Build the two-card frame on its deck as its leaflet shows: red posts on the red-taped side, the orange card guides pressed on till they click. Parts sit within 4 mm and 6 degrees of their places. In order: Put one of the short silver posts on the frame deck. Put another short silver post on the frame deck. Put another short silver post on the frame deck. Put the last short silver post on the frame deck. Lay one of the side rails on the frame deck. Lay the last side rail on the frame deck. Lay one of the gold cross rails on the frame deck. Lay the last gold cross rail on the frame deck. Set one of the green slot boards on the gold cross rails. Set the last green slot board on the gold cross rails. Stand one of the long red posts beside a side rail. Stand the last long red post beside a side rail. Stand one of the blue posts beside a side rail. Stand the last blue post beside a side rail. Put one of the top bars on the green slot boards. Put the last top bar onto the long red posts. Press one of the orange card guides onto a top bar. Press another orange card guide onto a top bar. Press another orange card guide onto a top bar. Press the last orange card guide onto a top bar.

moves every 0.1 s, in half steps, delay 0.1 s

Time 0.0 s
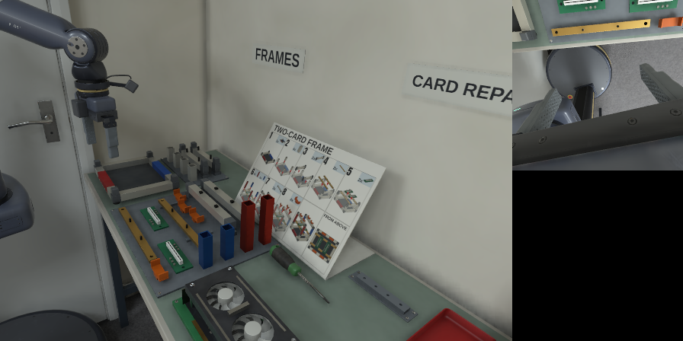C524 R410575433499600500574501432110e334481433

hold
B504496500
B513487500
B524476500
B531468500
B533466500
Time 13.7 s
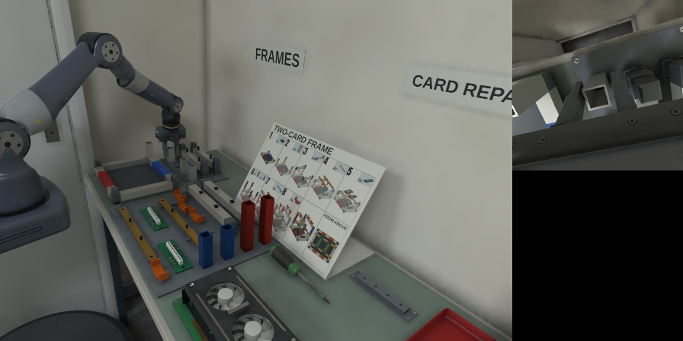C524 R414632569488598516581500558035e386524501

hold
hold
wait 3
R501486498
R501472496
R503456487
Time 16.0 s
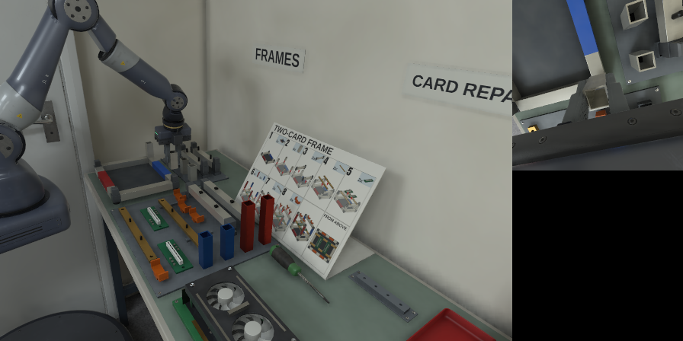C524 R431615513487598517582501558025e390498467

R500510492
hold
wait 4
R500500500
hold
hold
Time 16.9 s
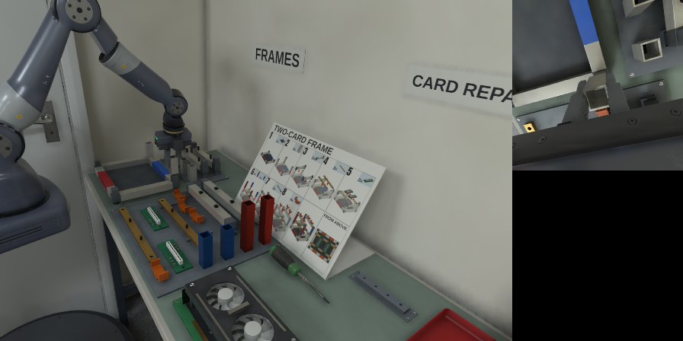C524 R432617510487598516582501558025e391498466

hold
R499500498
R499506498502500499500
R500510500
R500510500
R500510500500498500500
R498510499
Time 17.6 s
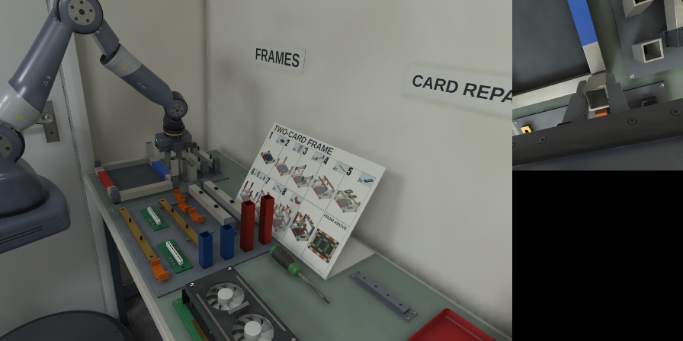C524 R432619510488598517582500558025e392499467

R499510498
R499510498
R499510498
R499510498
R499510498
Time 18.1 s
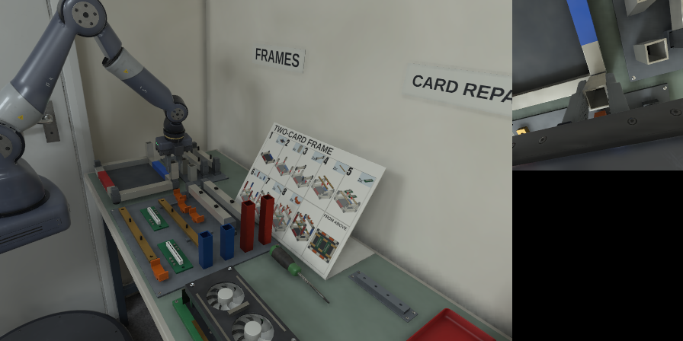C524 R432622510487598517581500558025e393501468

R498510499
R498510499
R499508498
R499504498
hold
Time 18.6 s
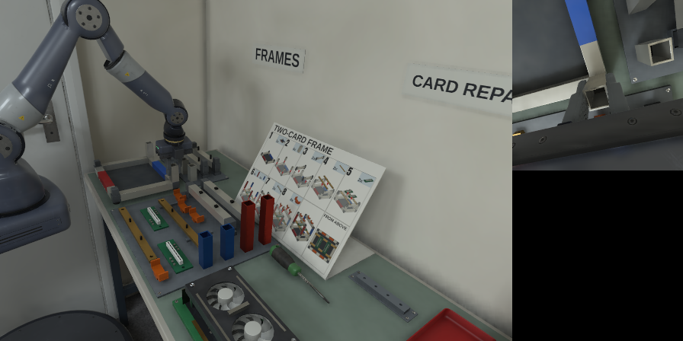C524 R432625510487598517581500558025e395502469

hold
R499500498500500500512
R499498498
hold
hold
hold
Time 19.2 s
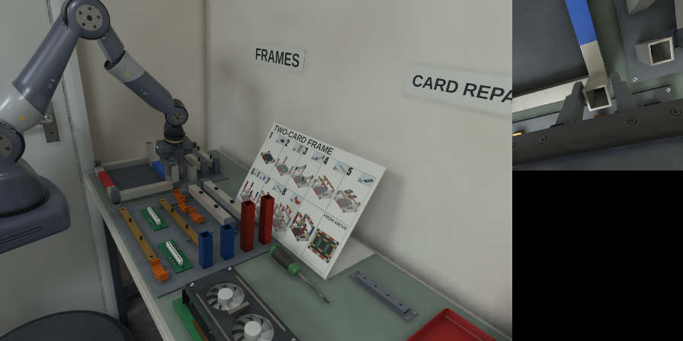C524 R432625510487598517581501558037e395502469

R500488500
R500474500
R500452500
R503440503
R511446516
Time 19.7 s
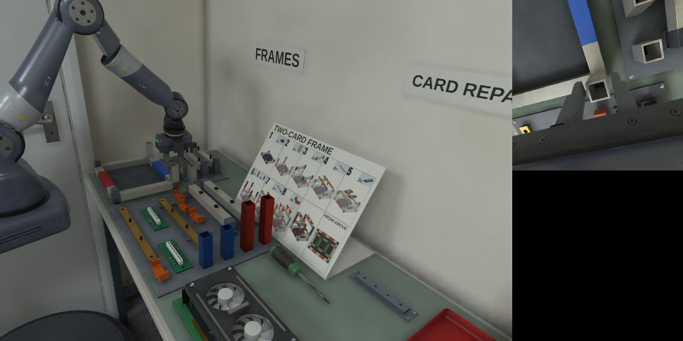C524 R432618510487598517581500558037e392500467

R523462531
R539486549
R546510562
R542528555
R532536541
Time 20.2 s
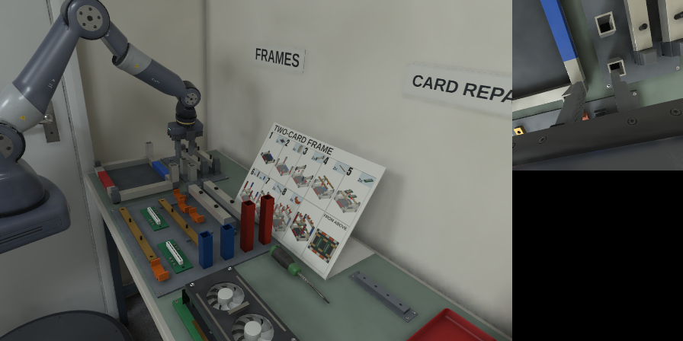C524 R441613522487598516581501558037e394502471

R519532522
R507524510
hold
hold
R499498498
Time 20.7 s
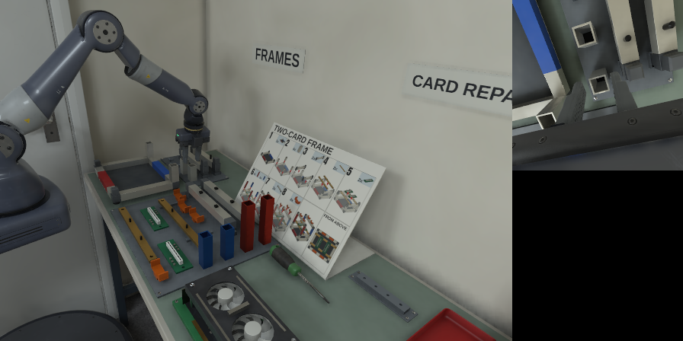C524 R444620527487598517581501558037e399510476

hold
R499500498
R499512498
R499526496500502500500
R498540499
R498548499
R499542498
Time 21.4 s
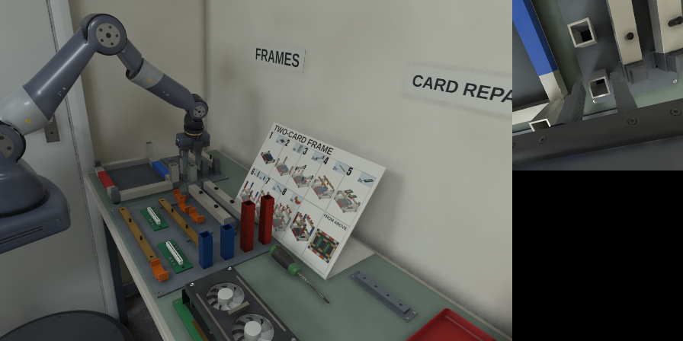C524 R444625527487598517582501558037e401512477

R499530498
R499512498
hold
R499498498
R499498498500500500463
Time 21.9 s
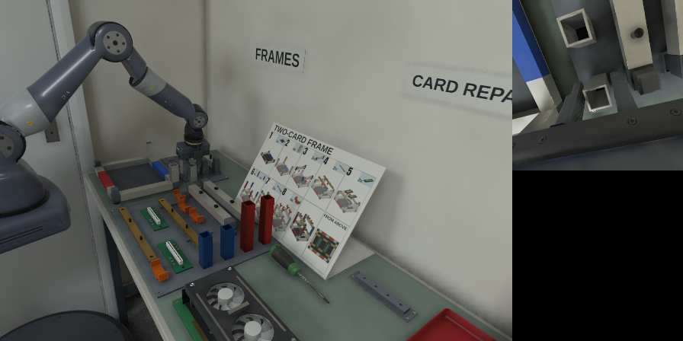C524 R444632527487598517582501558037e403516479

hold
hold
hold
hold
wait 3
R499484498
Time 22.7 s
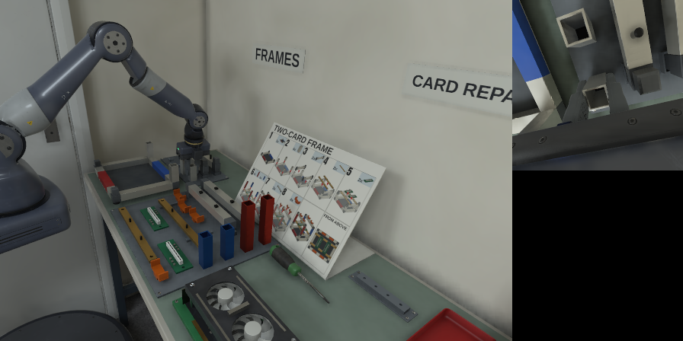C524 R444632527487598517582501558025e403516479

R496468499
R485444500
R469428500
R449422502
R428432503
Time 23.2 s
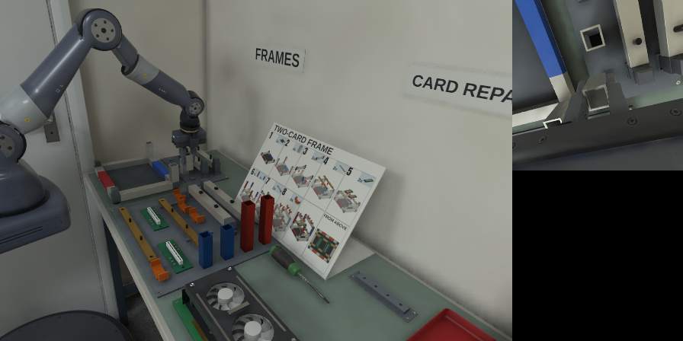C524 R440619527488598517582500558025e398509476

R410456506
R402480507
R394494507
R394500507
R394504507501498502500
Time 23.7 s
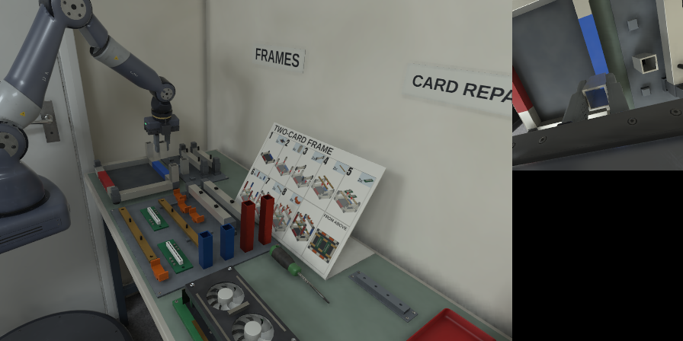C524 R415611529488598516582500558025e382497473

R394504507
R391502505
R393502505
R392504507
R392502507
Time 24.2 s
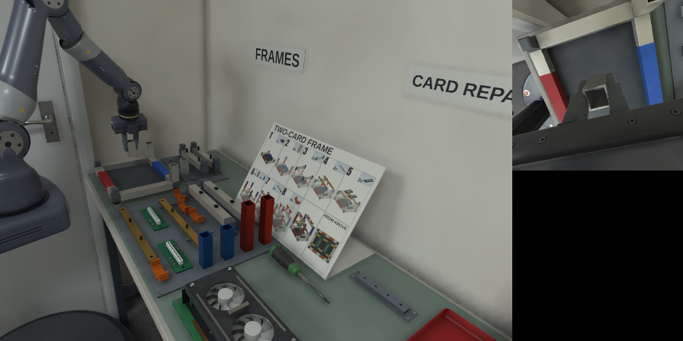C524 R386613531488598516581501558025e368491472

R392502507
R394504507
R406508505
R422510505
R451516501
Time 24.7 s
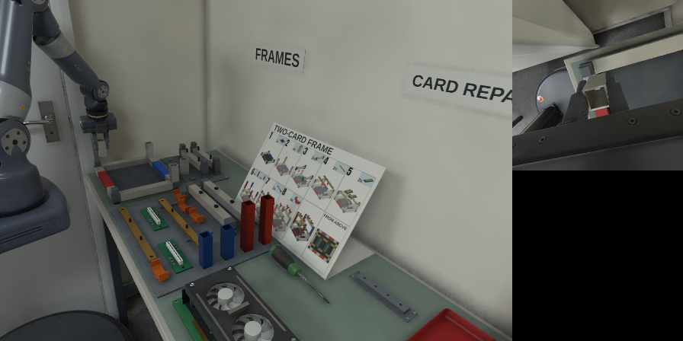C524 R358614533488598516581500558025e356489473

R477518500
R494510500
hold
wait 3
R501500498
R502504499
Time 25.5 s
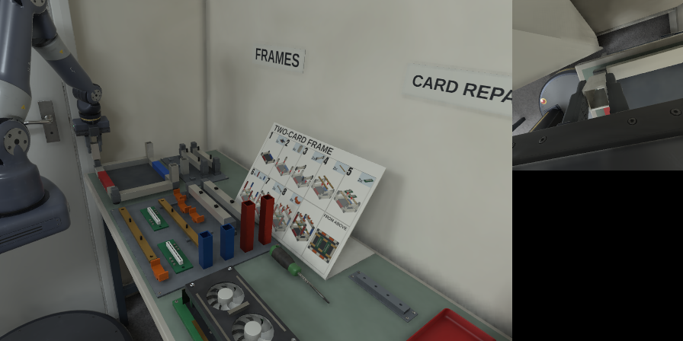C524 R353617534487598516581501558025e353490476

R502508499
R502510499
R502510499
R501510498
R501510498
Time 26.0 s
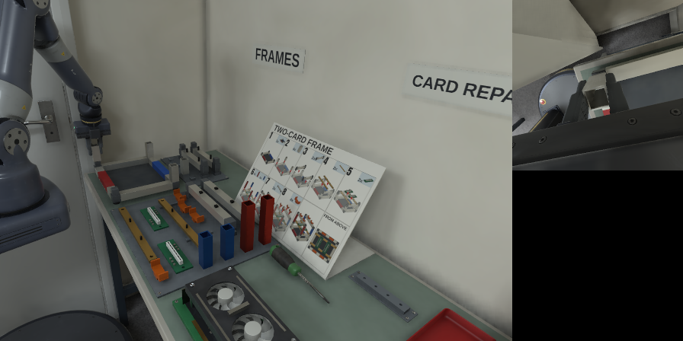C524 R354620534487598516581501558025e353491478

R499510498
R499510498
R499512498
R502512499
R502510499
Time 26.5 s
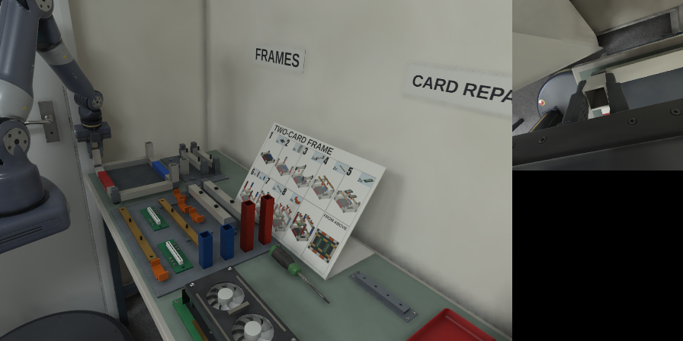C524 R354623534487598516581501558025e354493480

R501508498
R501510498501500498500
R501508498
R501498498500500500500
R499498498
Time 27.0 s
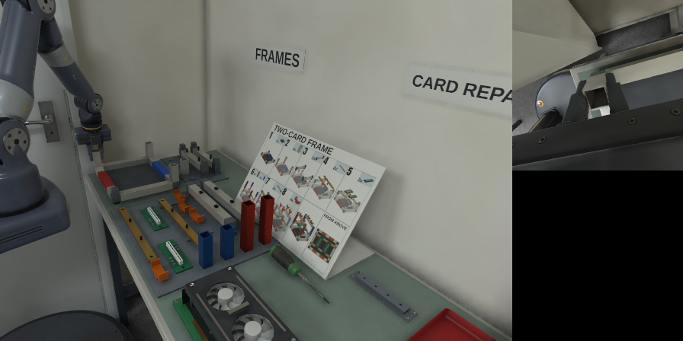C524 R354625534488598517581500558025e354494482

hold
hold
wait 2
R502500499500500500512
hold
hold
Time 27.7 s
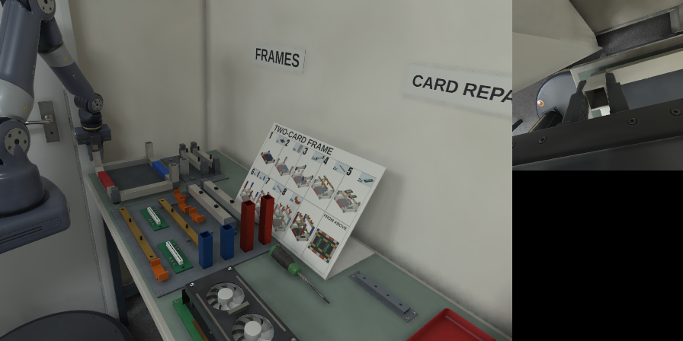C524 R354625534488598516581500558025e354494482

hold
R499498498
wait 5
R501500498
hold
hold
R501486498
R501470498
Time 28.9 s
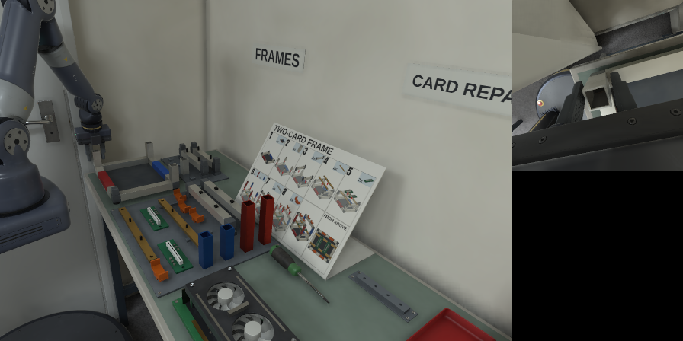C524 R354625534488598516581500558037e354494482

R503450497
R508436500
R527444501
R548464501498500499500
R573482502495500497500
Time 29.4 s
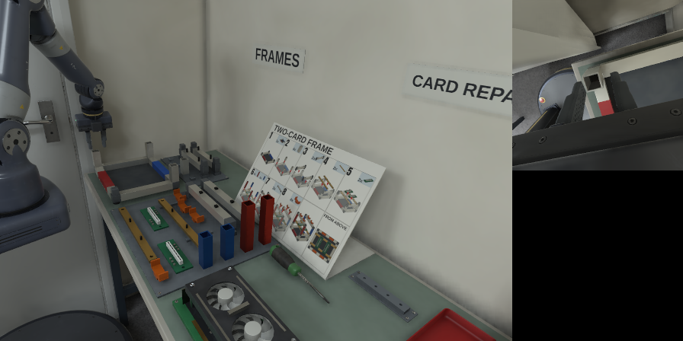C524 R358612534488598516581500558037e354489473

R591494506495500495500
R602504507493500496500
R605506506493500496500
R605508506494500493500
R601508505494500493500
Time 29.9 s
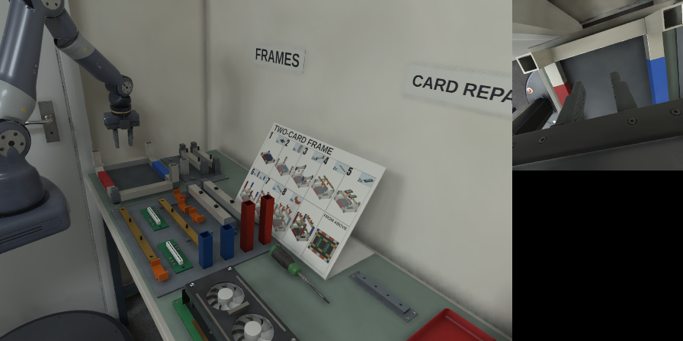C524 R383612536491599510581501558037e363492475

R603508504495500495500
R605508506495500495500
R605508506494500493500
R601508505494500493500
R601508505495500495500
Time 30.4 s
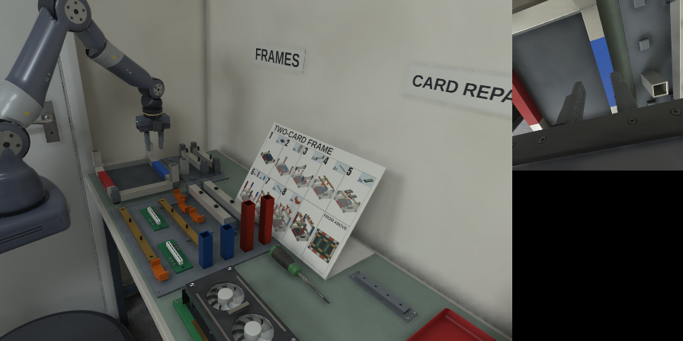C524 R411614538496600505581501558037e376499481

R601508505495502495500
R587512505495500495500
R569516503495500495500
R542518501
R521516500
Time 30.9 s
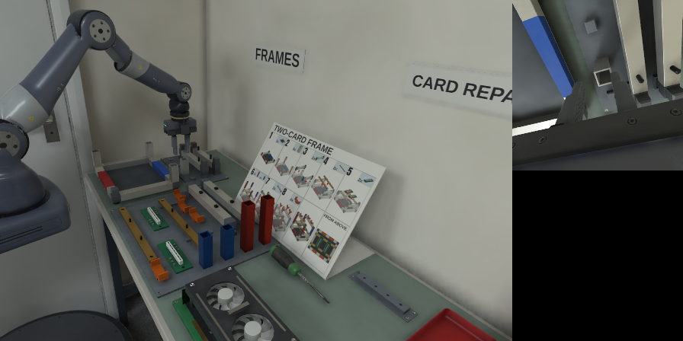C524 R434618539499600499581501558037e389510486

R508510498
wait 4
R498498499
hold
R498498499
hold
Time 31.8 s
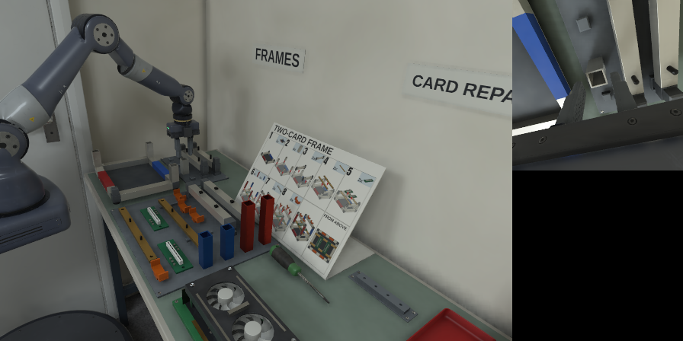C524 R435620540499600500581501558037e391512487

hold
R498510499
R498524499
R499540498
R499548498
R499542498
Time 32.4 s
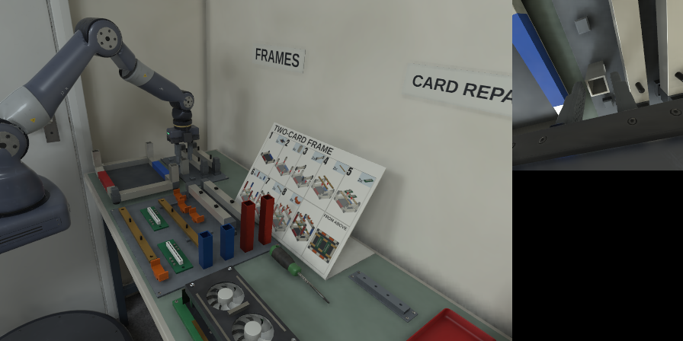C524 R435627540499600500581501558037e392514489

R499530498
R499512498499500498500
hold
hold
R499498498500500500463
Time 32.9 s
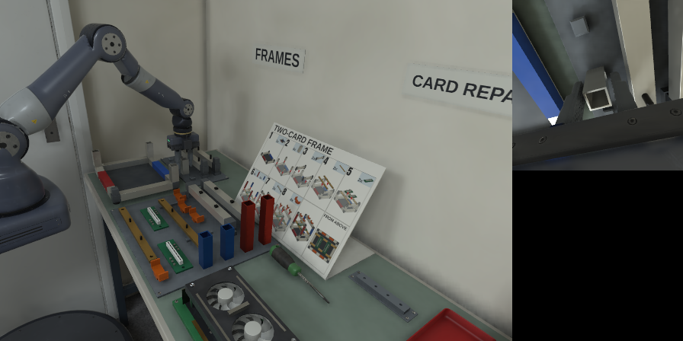C524 R435632540500600499581500558037e394518491

hold
hold
hold
hold
hold
R499484498
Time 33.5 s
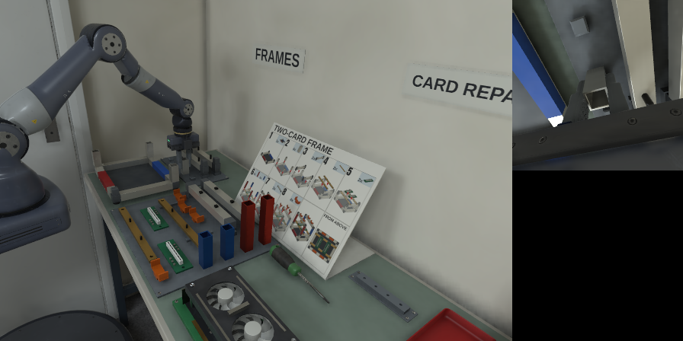C524 R435632540500600499581501558025e394518491

R496468495
R489454484
R479448469
R462454444
R445468422
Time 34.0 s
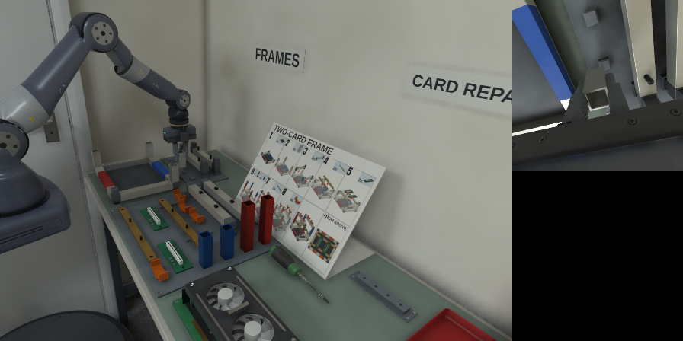C524 R432622535500600499581500558025e390511487

R438482411
R435486410
R435488408
R435488408
R435488410
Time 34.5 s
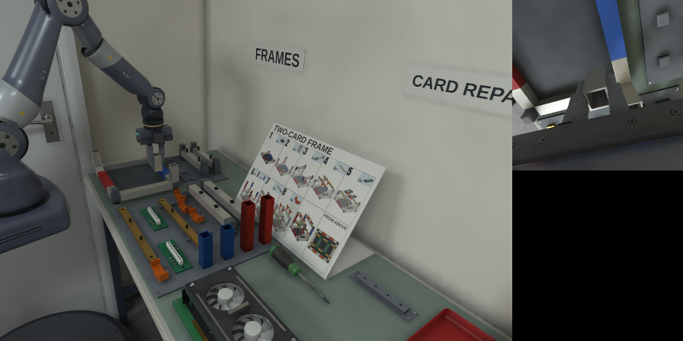C524 R415618512500600500581500558025e380495472

R435488410
R435488408
R435490410
R442494421
R452500432
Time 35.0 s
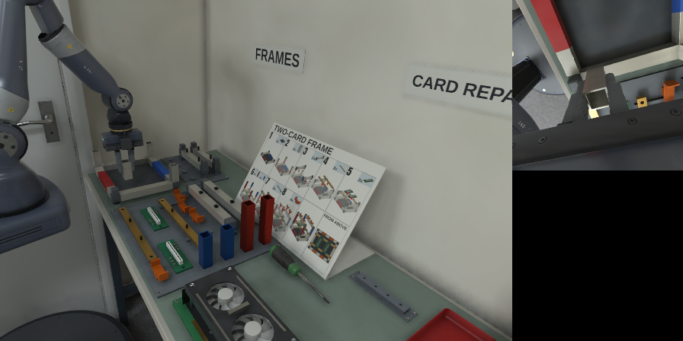C524 R398615488500600500581500558025e367485457

R469510455
R485516477
R495512491
hold
hold
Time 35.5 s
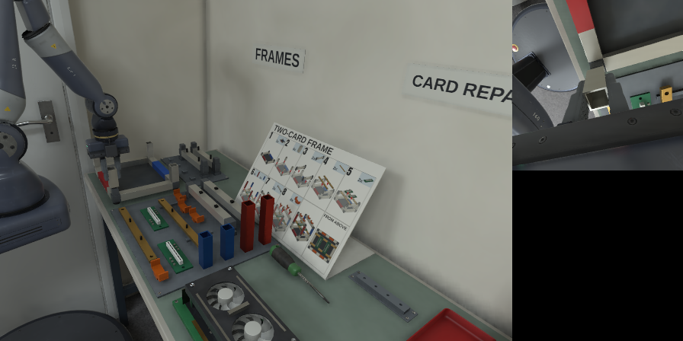C524 R392617479500600499581501558025e364484452

hold
hold
hold
R502500501
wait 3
R500502500
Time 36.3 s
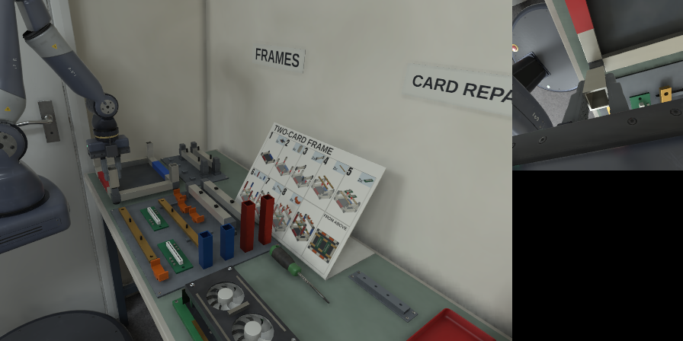C524 R392617480500600499581501558025e364484452

R498508501
R498510501
R498510501
R500510500
R499512498
